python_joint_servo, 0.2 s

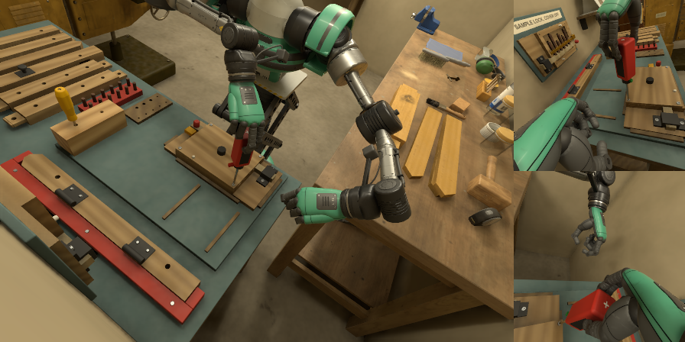R joints 108 0 -88 78 82 -60 27, 484 215 1059, 3 0 -100, 58 81 2, 37, tips 20 20 125, 22 71 125, 5 71 125, -10 43 56, -22 41 51. L joints 64 59 -35 61 107 -99 -48, 505 403 989, -28 -23 -93, -57 82 -3, 12, tips 18 -28 107, 18 -66 108, 7 -44 74, -10 -40 66, -21 -39 59. Torso joints 249. Base. Camera 907 410 1515, -61 -20 -77, -54 82 21
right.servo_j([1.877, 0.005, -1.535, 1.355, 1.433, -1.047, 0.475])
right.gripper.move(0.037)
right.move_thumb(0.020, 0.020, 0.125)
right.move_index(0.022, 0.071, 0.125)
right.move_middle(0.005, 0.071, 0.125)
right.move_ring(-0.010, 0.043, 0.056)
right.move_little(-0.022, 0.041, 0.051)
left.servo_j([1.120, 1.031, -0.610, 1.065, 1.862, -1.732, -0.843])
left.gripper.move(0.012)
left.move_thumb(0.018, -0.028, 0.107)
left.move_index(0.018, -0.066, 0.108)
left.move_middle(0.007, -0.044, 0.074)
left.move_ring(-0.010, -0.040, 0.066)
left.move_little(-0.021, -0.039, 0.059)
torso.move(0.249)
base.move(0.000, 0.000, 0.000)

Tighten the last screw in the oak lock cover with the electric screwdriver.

right.servo_j([1.848, 0.009, -1.488, 1.324, 1.506, -1.048, 0.293])
right.gripper.move(0.021)
right.move_thumb(0.029, 0.052, 0.114)
right.move_index(0.022, 0.058, 0.121)
right.move_middle(0.005, 0.056, 0.119)
right.move_ring(-0.011, 0.042, 0.056)
right.move_little(-0.021, 0.041, 0.051)
left.servo_j([1.113, 1.036, -0.608, 1.073, 1.866, -1.729, -0.841])
left.move_index(0.018, -0.065, 0.108)
left.move_little(-0.022, -0.039, 0.058)
